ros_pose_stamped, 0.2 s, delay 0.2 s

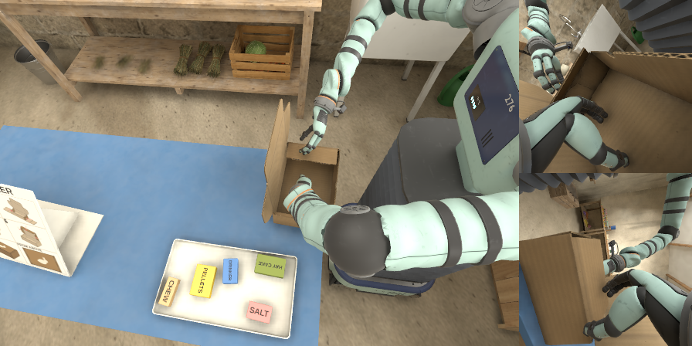R 425 -79 896, 57 33 -75, -12 94 32, 55, tips 13 6 105, 17 73 105, 4 73 105. L 421 56 815, 15 -3 -99, 11 99 -1, 62, tips 12 -2 104, 17 -77 105, 3 -76 105. Base. Camera 440 425 1616, 13 -47 -87, -99 -14 -7
right_pose: {position: {x: 0.4246, y: -0.0794, z: 0.8962}, orientation: {x: -0.009, y: 0.937, z: 0.173, w: 0.305}}
right_gripper: {position: 0.0549}
right_thumb: {thumb_x: 0.0128, thumb_y: 0.0058, thumb_z: 0.1045}
right_index: {index_x: 0.0171, index_y: 0.0732, index_z: 0.1054}
right_middle: {middle_x: 0.0036, middle_y: 0.0734, middle_z: 0.1052}
left_pose: {position: {x: 0.4212, y: 0.0559, z: 0.8149}, orientation: {x: 0.052, y: 0.996, z: -0.009, w: 0.078}}
left_gripper: {position: 0.0620}
left_thumb: {thumb_x: 0.0123, thumb_y: -0.0021, thumb_z: 0.1043}
left_index: {index_x: 0.0168, index_y: -0.0772, index_z: 0.1055}
left_middle: {middle_x: 0.0034, middle_y: -0.0762, middle_z: 0.1053}
base: {forward: 0.0000, left: 0.0000, turn_left: 0.000}

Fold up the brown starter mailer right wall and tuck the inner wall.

right_pose: {position: {x: 0.4231, y: -0.0732, z: 0.8766}, orientation: {x: 0.011, y: 0.947, z: 0.108, w: 0.304}}
right_gripper: {position: 0.0561}
right_thumb: {thumb_x: 0.0129, thumb_y: 0.0056, thumb_z: 0.1045}
right_index: {index_x: 0.0181, index_y: 0.0761, index_z: 0.1054}
right_middle: {middle_x: 0.0038, middle_y: 0.0734, middle_z: 0.1052}
left_pose: {position: {x: 0.4194, y: 0.0570, z: 0.8053}, orientation: {x: 0.056, y: 0.995, z: 0.005, w: 0.078}}
left_gripper: {position: 0.0587}
left_thumb: {thumb_x: 0.0132, thumb_y: -0.0048, thumb_z: 0.1044}
left_index: {index_x: 0.0230, index_y: -0.0752, index_z: 0.1055}
left_middle: {middle_x: 0.0035, middle_y: -0.0768, middle_z: 0.1049}
base: {forward: 0.0000, left: 0.0002, turn_left: 0.000}
